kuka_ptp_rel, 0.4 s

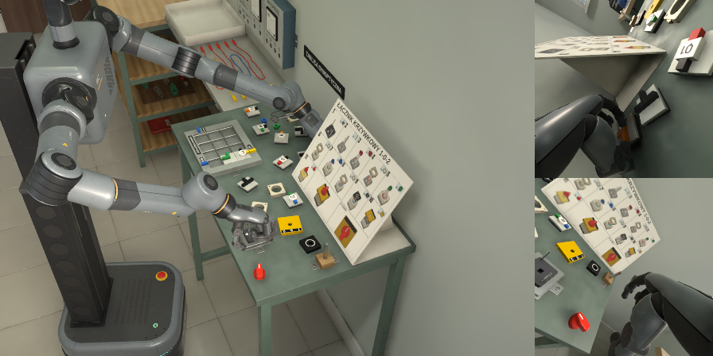R joints 41 101 -76 122 17 -34 66, 541 -402 142, 17 -31 -93, 97 22 10, 39, tips 17 8 116, 27 84 117, 6 44 75, -13 40 67. L joints 51 22 -44 47 64 -32 -52, 777 133 19, 42 12 -90, -47 88 -10, 12, tips 17 -26 108, 26 -65 109, 6 -44 68, -13 -40 60. Torso joints 768. Camera 538 -1415 1292, 2 74 -67, 100 -4 -1

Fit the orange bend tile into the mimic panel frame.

R: PTP_REL {A1 -0.04, A2 0.10, A3 0.01, A4 0.12, A5 -0.10, A6 -0.02, A7 0.10}
R: GRIP(38.7)
L: PTP_REL {A1 -1.28, A2 2.46, A3 0.34, A4 5.46, A5 -2.13, A6 -2.01, A7 3.13}
L: GRIP(0.0)
L: SET_middle({middle_x 0.0, middle_y -0.1, middle_z -2.3})
L: SET_ring({ring_x -0.1, ring_y -1.0, ring_z -1.4})
